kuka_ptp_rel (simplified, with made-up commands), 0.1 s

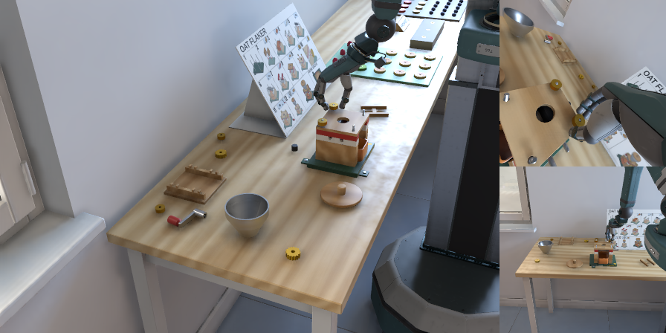R joints 64 37 135 -29 3, 269 -384 134, 3 1 -100, 41 -91 0, 28, tips 15 24 125, 21 67 125, 4 67 125. Torso joints 756. Base. Camera 1603 64 849, -74 -40 -54, -45 89 -5

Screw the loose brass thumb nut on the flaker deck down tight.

GRIP(29.6)
SET_thumb({thumb_x 0.0, thumb_y 1.4, thumb_z 0.0})
